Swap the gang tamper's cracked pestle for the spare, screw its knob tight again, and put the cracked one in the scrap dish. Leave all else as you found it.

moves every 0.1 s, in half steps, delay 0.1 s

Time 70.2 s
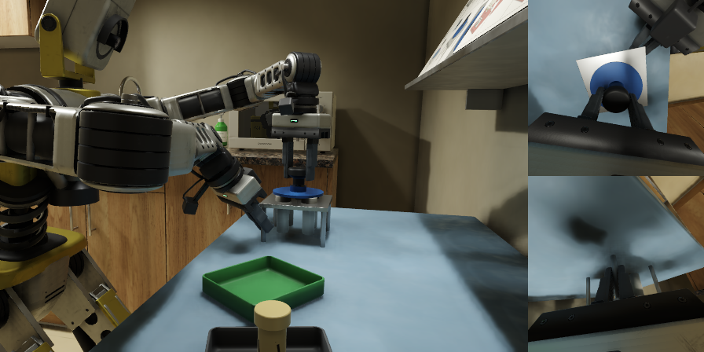C508 R503554442554577535445500583010e466508351 L519531452500600500434500575042e488484516

L498502499499614497500
L498502499498614499500
L498502499500614500500
L498502499500614500500
L498502499500614500500e502508501
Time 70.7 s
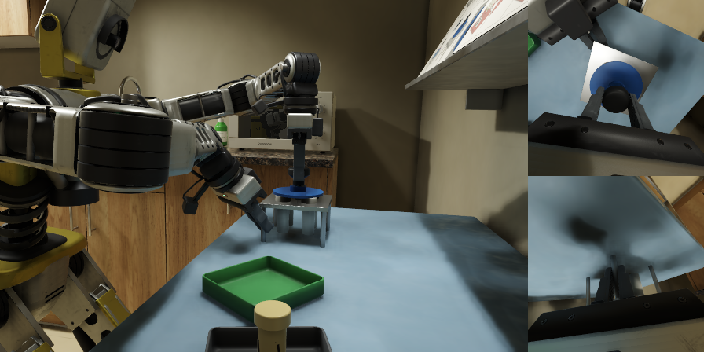C508 R503554442554577535445500583010e466508351 L519531451501600500531500595042e489488516

L498502499500606500500
L498502499500568500500
hold
hold
hold
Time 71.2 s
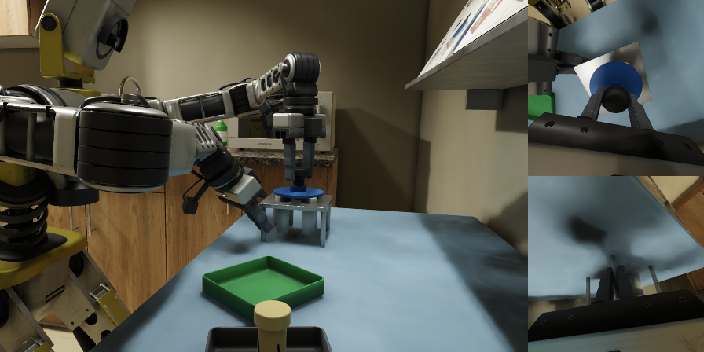C508 R503554442554577535445500583010e466508351 L519531451501600499573500568042e489488516

L498502499500456500512
L498502499500410500500
L498502499500388500500e496484501
L500500500497388501500
L502500501498388499500
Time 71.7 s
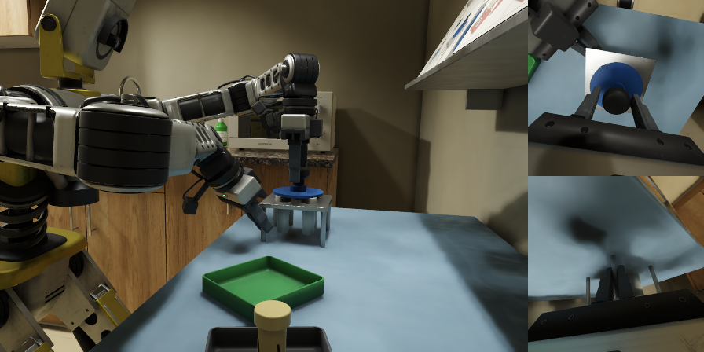C508 R503554442554577535445500583010e466508351 L518531451501600499510501600054e488486517

L502500501499388502500
L501498498499388502500
L500498500500388500500
L500500500500388500500
L500502500498388499500e496484501
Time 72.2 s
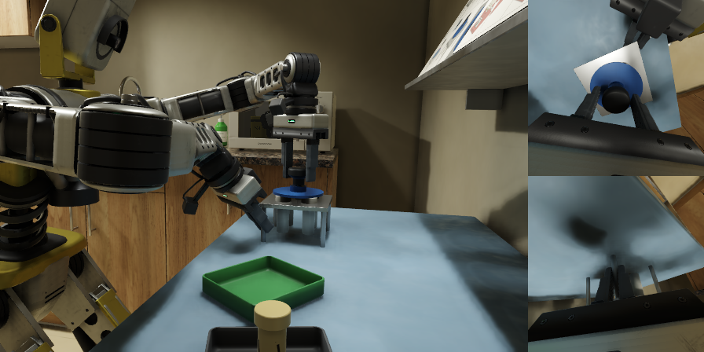C508 R503554442554577535445500583010e466508351 L519531451500600500420501560054e488484516

L500500500498388499500
L500500500500388500500
L500500500499388502500
L500500500497390501500
L500500500498390499500
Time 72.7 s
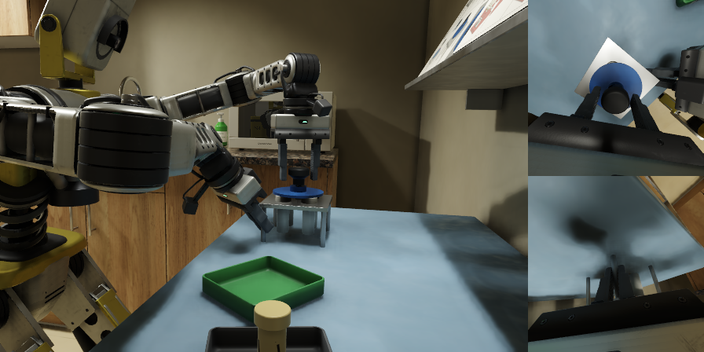C508 R503554442554577535445500583010e466508351 L519531451501600499407500463054e487481517

L500500500500388500500e494480498
L500500500499388502500
L500500500499388502500
L500500500500388500500
L500498500500388500500
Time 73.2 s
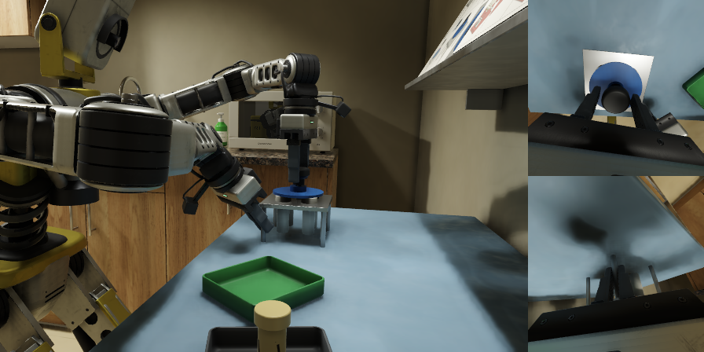C508 R503554442554577535445500583010e466508351 L519531451501600499484500401054e485477516

L500500500500388500500e491480497
L500500500500388500500
L501500498499390502500
L500500500497390501500
L500500500498388499500
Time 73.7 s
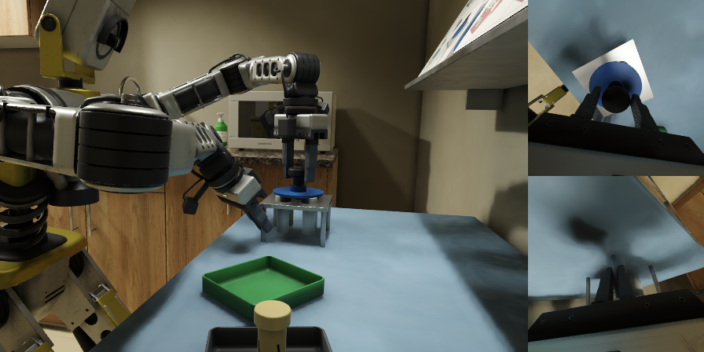C508 R503554442554577535445500583010e466508351 L519531451500600499575499434054e483472515

L499500502500396500500e490476492
L500500500499434502500
L500500500500482500476
L500500500500542500500
L498500499500588500500
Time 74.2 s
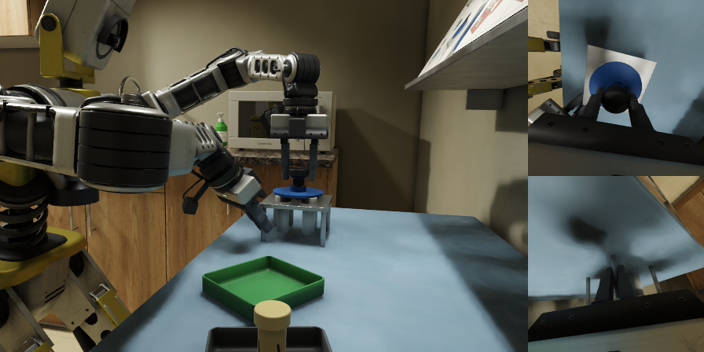C508 R503554442554577535445500583010e466508351 L519531451501600499594499466042e482470514

L498500499501608498500
L498500499501612498500
L498500499501612498500
L498500499501612498500
L498500499501612498500
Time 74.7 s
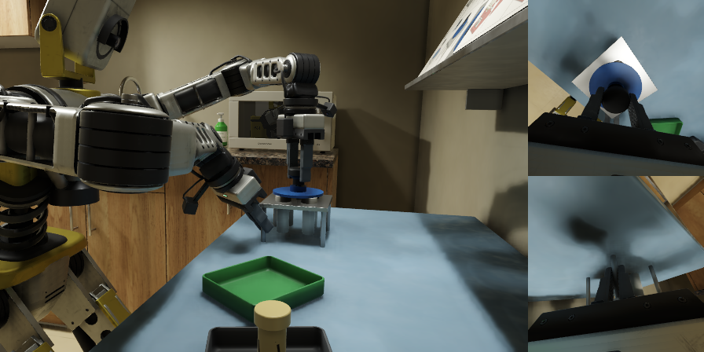C508 R503554442554577535445500583010e466508351 L519531451501600499522499403042e485475516

L498500499500612500500e506514502
L498500499502614501500
L498500499501614498500
L498500499501612498500
L498500499503612499500
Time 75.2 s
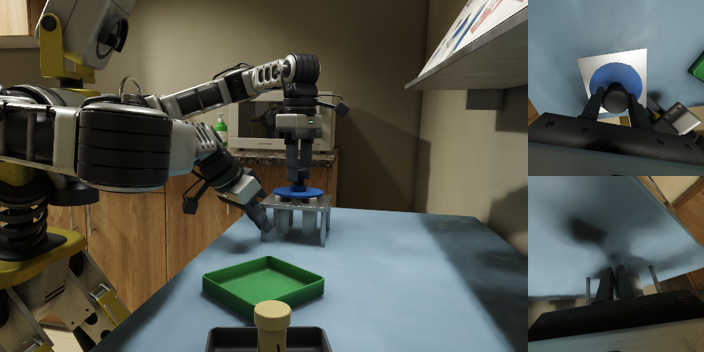C508 R503554442554577535445500583010e466508351 L519531451501600499428499430042e486479517

L498500499503612499500e505512498
L500500500503612499500
L500500500503612497500
L500500500501612496500
L501500498501612496500e502508501
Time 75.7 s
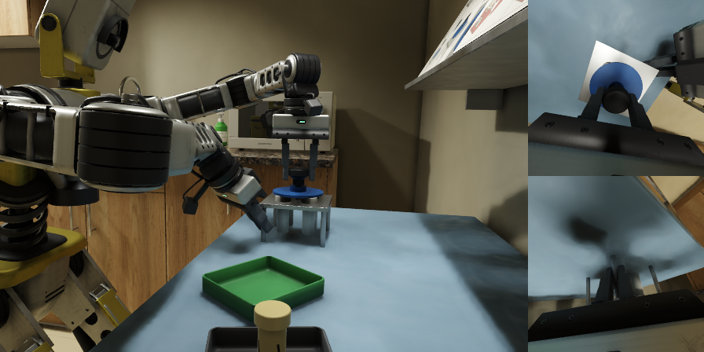C508 R503554442554577535445500583010e466508351 L519531451499600499403500525042e488483517

L501500498501612496500
L499500497499612497500
L498500499499612497500
L498500499499612497500
L499502497498612499500e501508504
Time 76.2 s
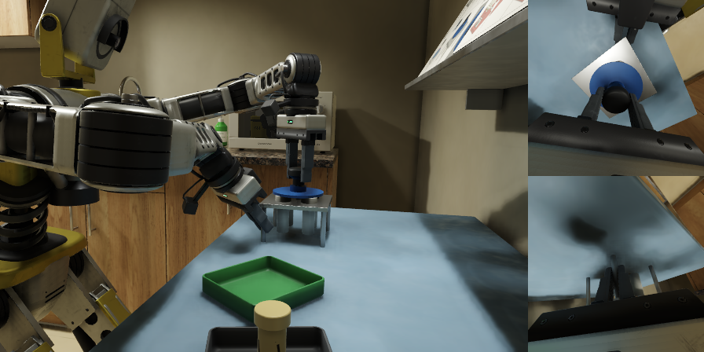C508 R503554442554577535445500583010e466508351 L519531451500600500471500596042e488486516

L499502497498612499500
L498502499498612499500
L498502499498612499500
L498502499500604500500
L498502499500566500500
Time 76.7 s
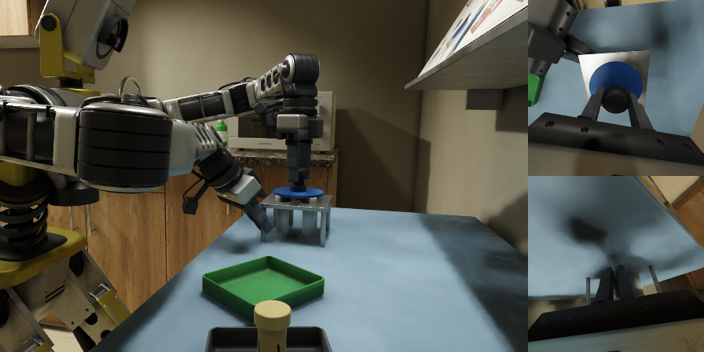C508 R503554442554577535445500583010e466508351 L519531451501600500565499576042e489489516

L498502499499526502500
hold
hold
L498500499499454502512
L498500499499408502500e498490499
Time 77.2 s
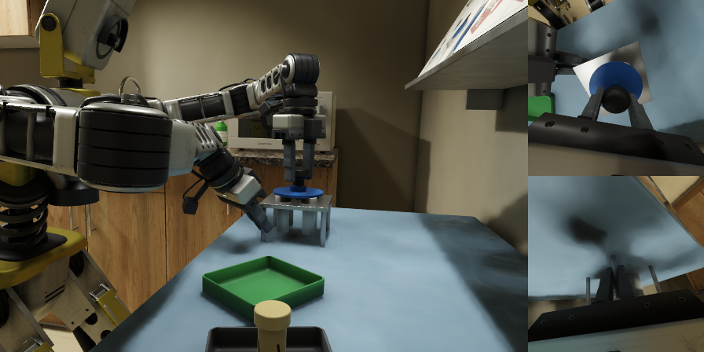C508 R503554442554577535445500583010e466508351 L519531451501600500565500576044e489489516

L498500499497388501500
L500500500498388499500
L502500501500388500500
L500500500499388502500e496484499
L500500500497388501500
